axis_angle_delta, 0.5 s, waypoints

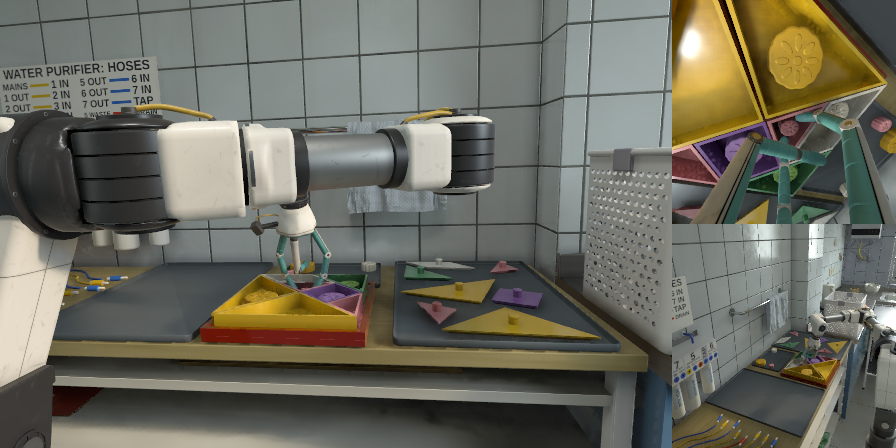R 507 -275 44, 24 0 -97, 97 -1 24, 58, tips 0 53 155, 24 13 201, -21 13 200. Base. Camera -361 -464 324, 98 13 -15, 12 -99 -4

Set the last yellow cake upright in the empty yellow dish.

position: -0.2 0.3 0.0; gripper: 5.7; thumb: 0.0 0.0 0.0; index: -0.1 0.0 0.0; middle: 0.0 -0.1 0.0
base: 0.0 0.0 0.0
